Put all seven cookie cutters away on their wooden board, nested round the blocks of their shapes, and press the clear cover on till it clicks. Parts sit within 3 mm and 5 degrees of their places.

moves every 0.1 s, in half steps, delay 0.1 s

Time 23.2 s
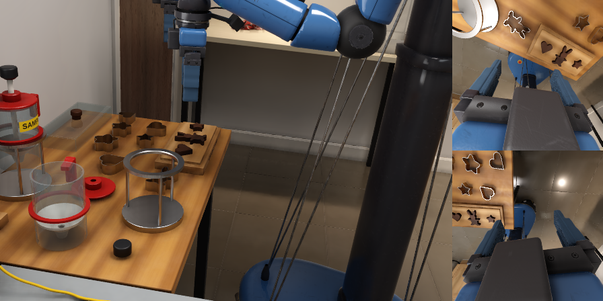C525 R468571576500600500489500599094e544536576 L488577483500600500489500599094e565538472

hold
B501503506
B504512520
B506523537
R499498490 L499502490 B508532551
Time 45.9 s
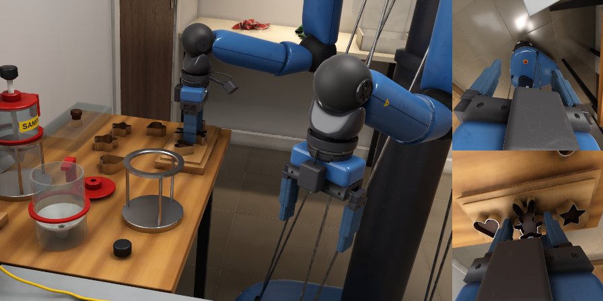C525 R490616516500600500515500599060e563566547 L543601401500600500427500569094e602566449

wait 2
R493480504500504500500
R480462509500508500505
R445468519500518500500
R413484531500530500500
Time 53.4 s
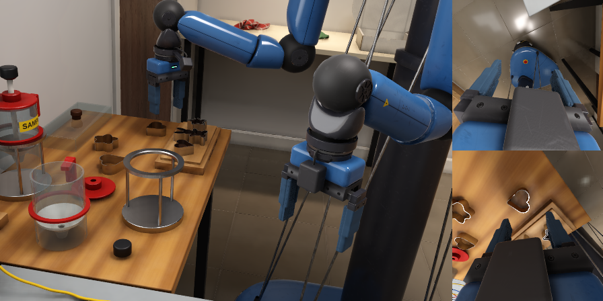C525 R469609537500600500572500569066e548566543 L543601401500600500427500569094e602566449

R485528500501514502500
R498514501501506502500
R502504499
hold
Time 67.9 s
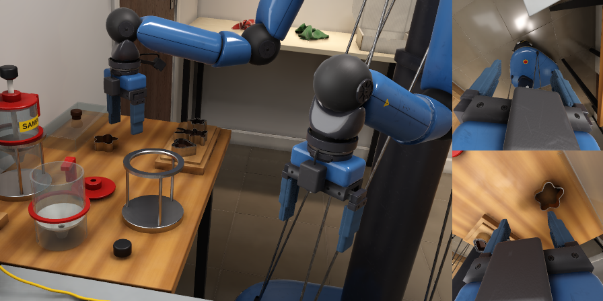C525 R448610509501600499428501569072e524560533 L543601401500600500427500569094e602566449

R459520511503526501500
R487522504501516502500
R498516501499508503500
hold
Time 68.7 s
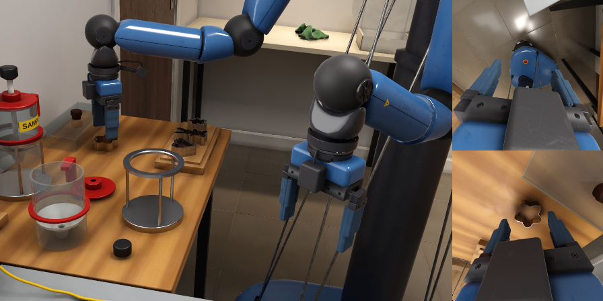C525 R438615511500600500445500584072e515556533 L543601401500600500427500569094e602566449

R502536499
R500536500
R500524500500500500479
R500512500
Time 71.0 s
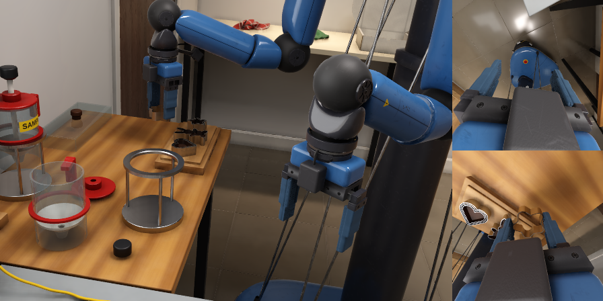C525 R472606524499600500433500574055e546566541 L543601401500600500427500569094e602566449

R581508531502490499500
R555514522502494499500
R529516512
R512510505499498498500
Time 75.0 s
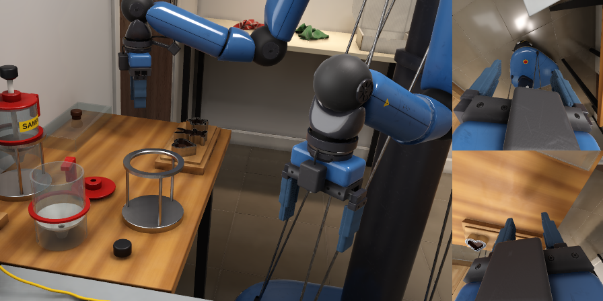C525 R451604533501600500473500596050e528562541 L543601401500600500427500569094e602566449

R396500497501532502500
R398500496501534502500
R406506496499532503500
R420512498499528503500
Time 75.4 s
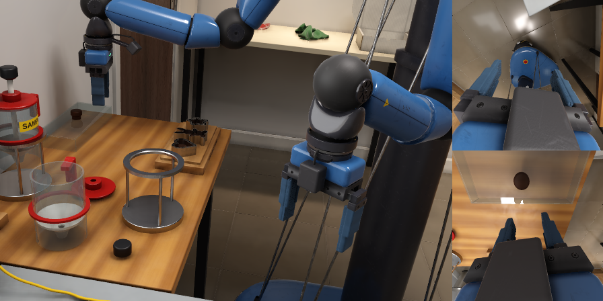C525 R428604533501600501498499600050e507552539 L543601401500600500427500569094e602566449

R447520498500520500500
R472522498500512500500
R492514500
hold
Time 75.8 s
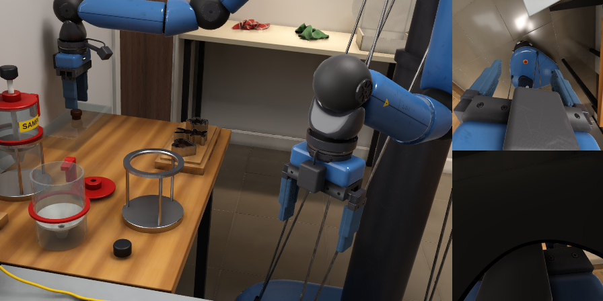C525 R415608532501600500515500599050e494543539 L543601401500600500427500569094e602566449

hold
hold
R499522498
R499542498
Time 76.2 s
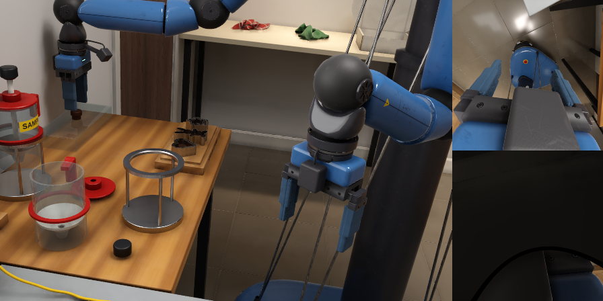C525 R416608533500600500515500599050e495543539 L543601401500600500427500569094e602566449

R500538500
R500522500501500502466
R500510500
R502504499
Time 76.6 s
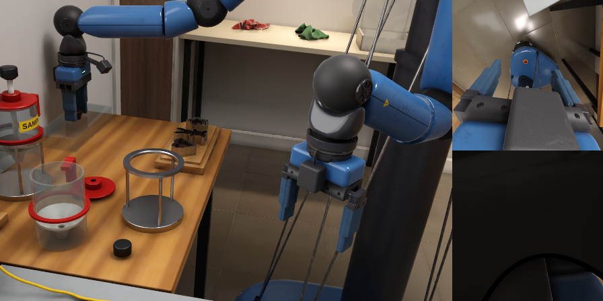C525 R415616532500600500515500599050e494542539 L543601401500600500427500569094e602566449

hold
hold
hold
hold
hold
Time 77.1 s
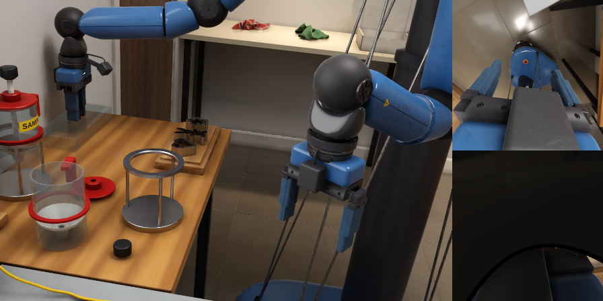C525 R415616532500600500515500599027e494542539 L543601401500600500427500569094e602566449

R502478499
R508454498
R527436493
R553434489
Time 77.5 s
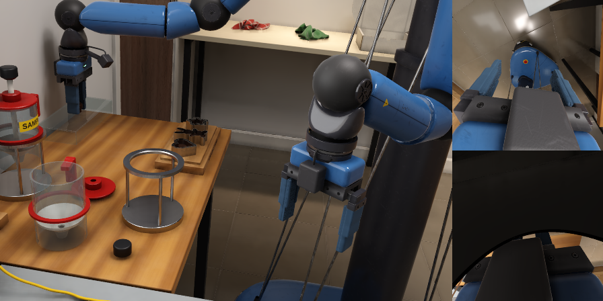C525 R417610532500600500515500599027e495543539 L543601401500600500427500569094e602566449

R577456486
R595480481
R600496479
R600500479
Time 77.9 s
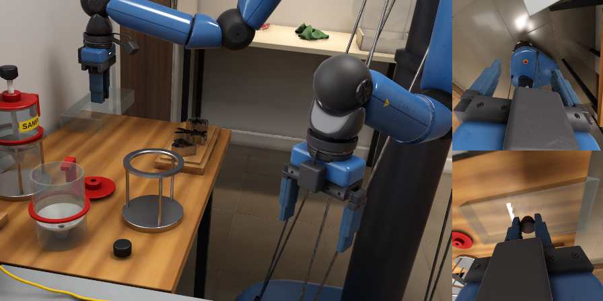C525 R434602528499600500515500599027e510554538 L543601401500600500427500569094e602566449

R601502481
R601500481
R600500479
R600500479
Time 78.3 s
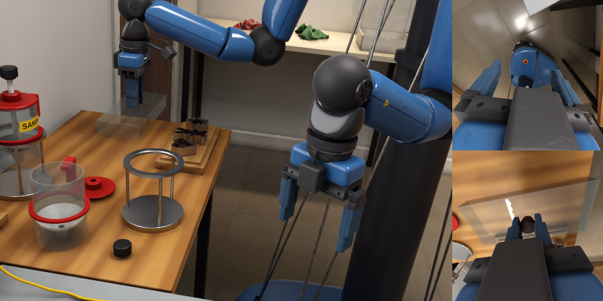C525 R456602524499600500515500599027e530563539 L543601401500600500427500569094e602566449

R600500479
R596500480
R591500482
R581502483
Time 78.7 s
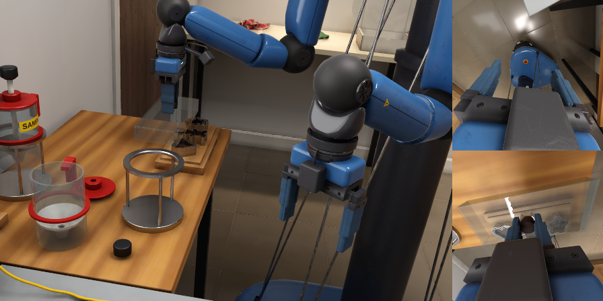C525 R477602519499600501515500599027e549566542 L543601401500600500427500569094e602566449

R559502488
R536500493
R516500497
R504500499
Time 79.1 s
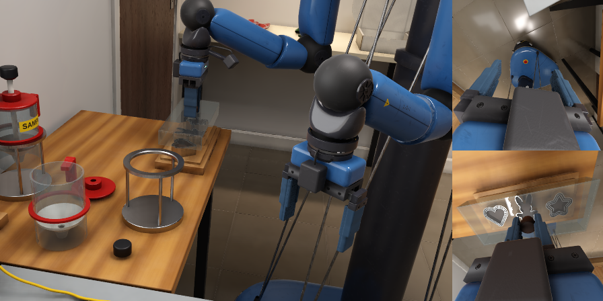C525 R489602517500600500515500599027e560566545 L543601401500600500427500569094e602566449

hold
hold
R500504500
R500510500
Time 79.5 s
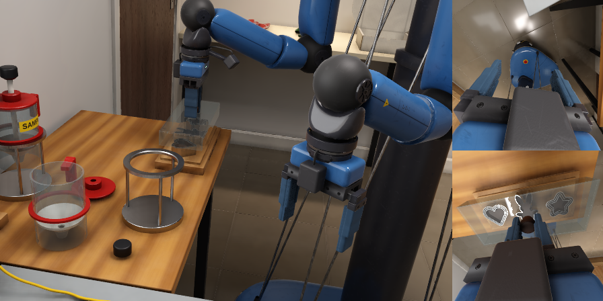C525 R489602517500600500515500599027e560566545 L543601401500600500427500569094e602566449

R500520500
R500528500
R500524500
R502518499
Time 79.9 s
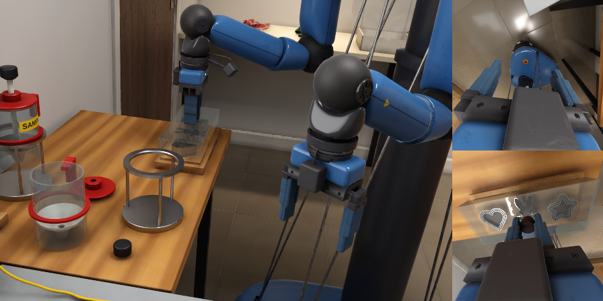C525 R489607517500600500515500599027e561566546 L543601401500600500427500569094e602566449

R502514499
R500512500
R500508500
hold
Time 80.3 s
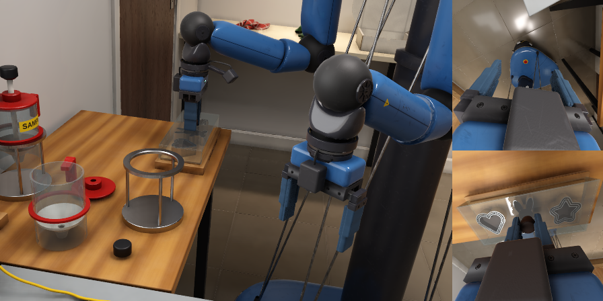C525 R489610517500600500515500599027e562566546 L543601401500600500427500569094e602566449

R500498500
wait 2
R500506500
R500514500
R501518502
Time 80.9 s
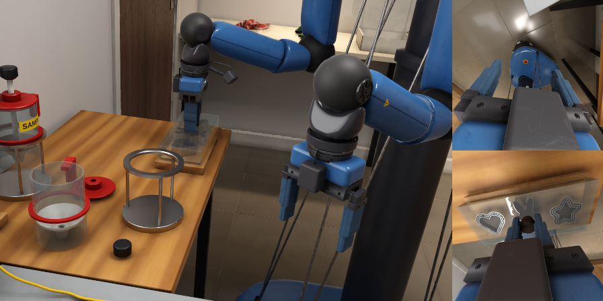C525 R489611517500600500515500599027e562566546 L543601401500600500427500569094e602566449

R501526502
R501534502
R500538500
R500540500
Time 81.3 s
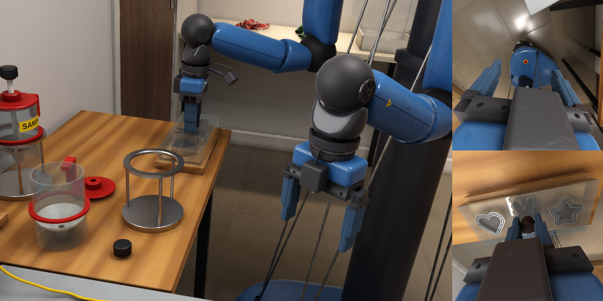C525 R489611517499600500515500599027e562566546 L543601401500600500427500569094e602566449

R501534502
R501526502
R501516502
R501506502
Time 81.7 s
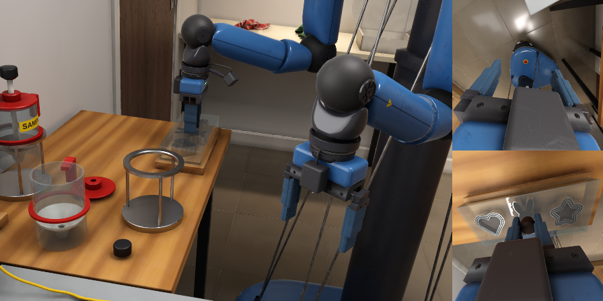C525 R489612517499600500515500599027e562566546 L543601401500600500427500569094e602566449

R500496500
R500490500
R500486500
R500486500
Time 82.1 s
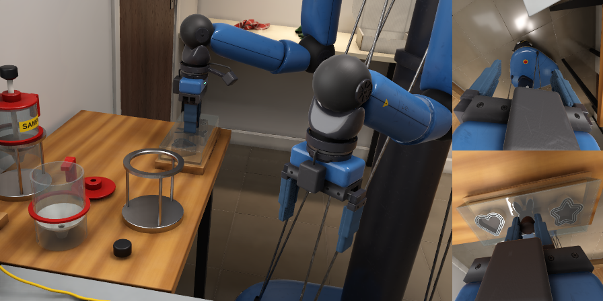C525 R489611517500600500515500599027e562566546 L543601401500600500427500569094e602566449

hold
hold
hold
R500500500
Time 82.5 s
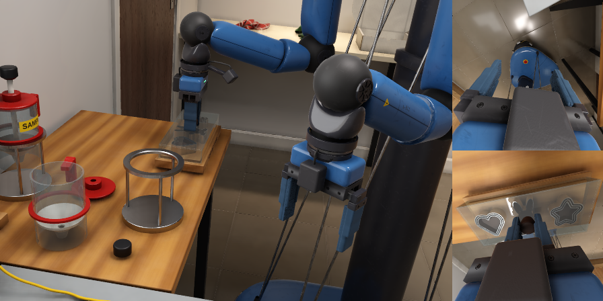C525 R489610517500600500515500599027e562566546 L543601401500600500427500569094e602566449

R502506499
R502504499
R502498499500500500528
hold
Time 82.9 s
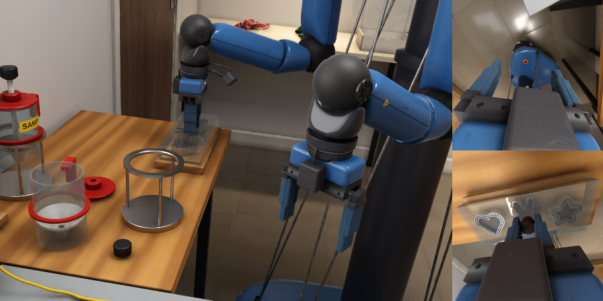C525 R489612517500600500515500599027e562566546 L543601401500600500427500569094e602566449

hold
hold
hold
R500500500
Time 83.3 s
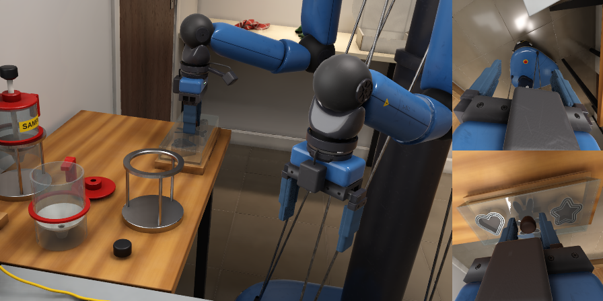C525 R489611517500600500515500599050e562566546 L543601401500600500427500569094e602566449

hold
hold
R500498500
R500480500
R503462501
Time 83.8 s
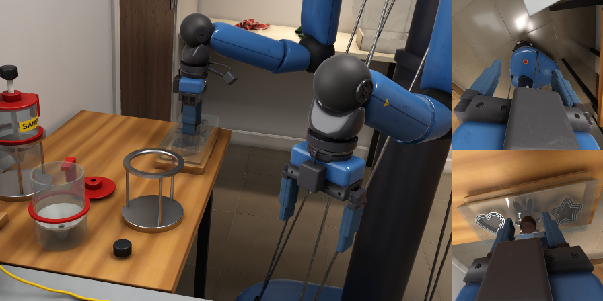C525 R489611517500600500515500599055e562566546 L543601401500600500427500569094e602566449

R519454509
R541454516500500500539
R565470526
R582488533
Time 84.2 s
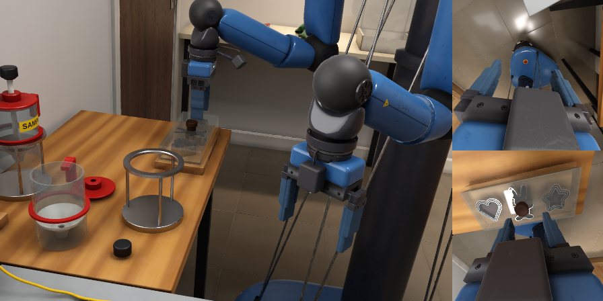C525 R495601519499600500515500599055e564566547 L543601401500600500427500569094e602566449

R584496532
R572498528
R550500520
R531502511
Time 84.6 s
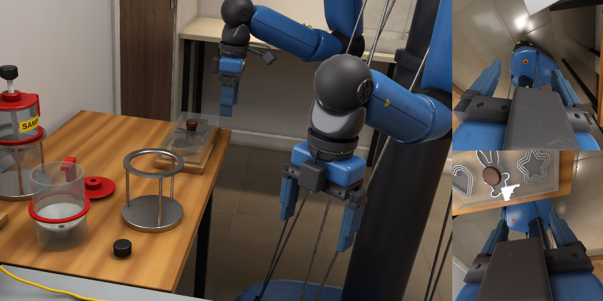C525 R512600526499600500515500599086e582562554 L543601401500600500427500569094e602566449

R514502506
hold
hold
hold
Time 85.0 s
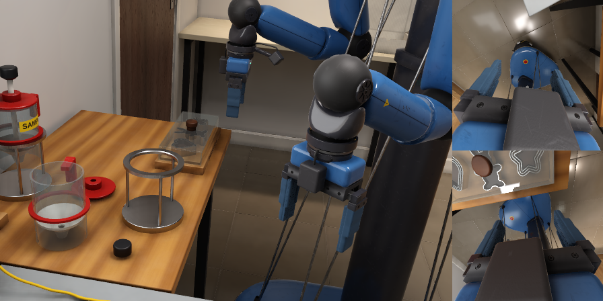C525 R514600527500600500515500599094e587560556 L543601401500600500427500569094e602566449

hold
hold
hold
hold
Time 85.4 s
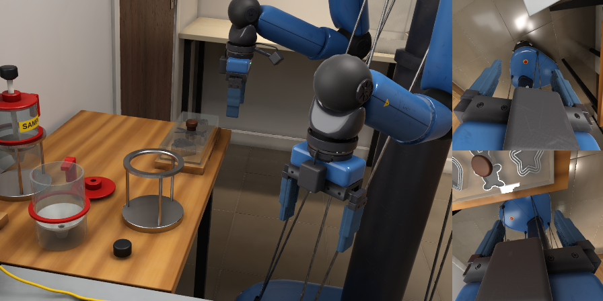C525 R514600527500600500515500599094e586560556 L543601401500600500427500569094e602566449

hold
hold
hold
hold
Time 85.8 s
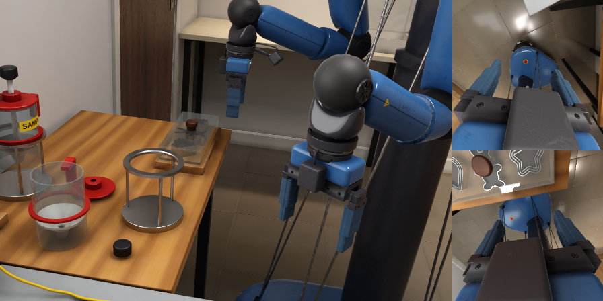C525 R514600527500600500515500599094e586560556 L543601401500600500427500569094e602566449

done
